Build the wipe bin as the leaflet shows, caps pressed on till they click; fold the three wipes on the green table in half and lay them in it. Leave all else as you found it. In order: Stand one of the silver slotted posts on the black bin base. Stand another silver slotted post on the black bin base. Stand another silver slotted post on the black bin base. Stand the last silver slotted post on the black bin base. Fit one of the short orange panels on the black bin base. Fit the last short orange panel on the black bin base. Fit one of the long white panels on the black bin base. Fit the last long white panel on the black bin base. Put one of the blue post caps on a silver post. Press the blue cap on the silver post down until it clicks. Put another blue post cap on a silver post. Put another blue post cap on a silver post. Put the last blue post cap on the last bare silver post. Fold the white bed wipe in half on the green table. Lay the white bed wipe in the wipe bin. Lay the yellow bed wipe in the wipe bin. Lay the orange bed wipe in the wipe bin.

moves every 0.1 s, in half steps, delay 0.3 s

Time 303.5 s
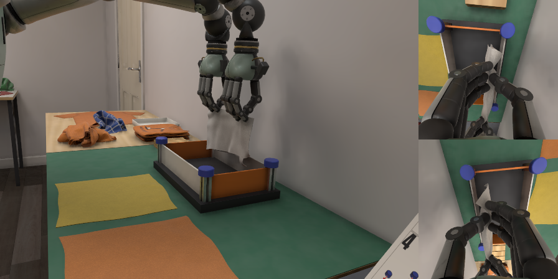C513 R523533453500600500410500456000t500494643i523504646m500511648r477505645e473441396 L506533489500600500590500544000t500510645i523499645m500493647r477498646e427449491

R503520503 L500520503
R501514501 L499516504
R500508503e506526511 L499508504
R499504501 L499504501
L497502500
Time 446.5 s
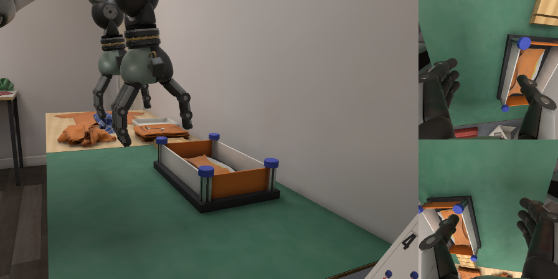C513 R477531399513599506411514457106t500437645i523561647m500561647r477561647e491433331 L445532467513599506589486544104t500562645i523440647m500440647r477439647e387437513

L499500499
hold
hold
hold
hold
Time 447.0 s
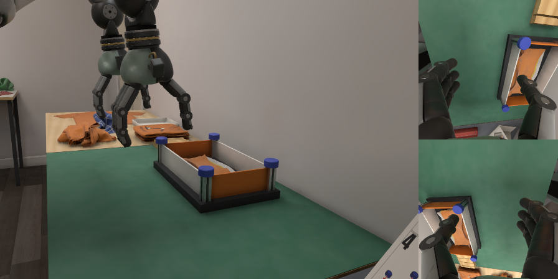C513 R477532399513599506411514457106t500437645i523561647m500561647r477561647e491433331 L445532467513599506589486544104t500562645i523440647m500440647r477439647e387437513

hold
hold
hold
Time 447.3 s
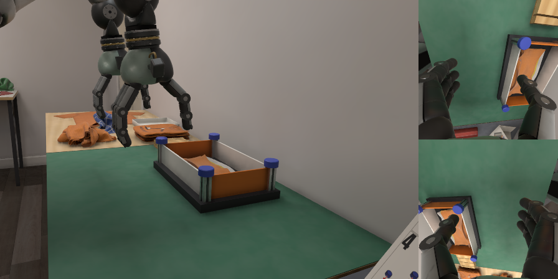C513 R477532399513599506411514457106t500437645i523561647m500561647r477561647e491433331 L445532467513599506589486544104t500562645i523440647m500440647r477439647e387437513

hold
hold
hold
hold
hold
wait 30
done
